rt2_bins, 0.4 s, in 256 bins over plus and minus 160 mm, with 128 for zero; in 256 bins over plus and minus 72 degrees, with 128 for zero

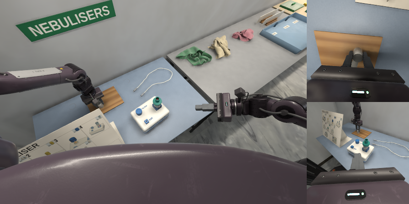R 346 -206 1055, 21 87 -45, 97 -23 0, 0. L 487 344 843, -3 -2 -100, -56 83 0, 30. Base. Camera 120 -2 1526, 48 -1 -88, -2 -100 0

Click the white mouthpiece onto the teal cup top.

0 128 128 128 128 128 128 255 126 117 151 128 128 120 254 128 128 128
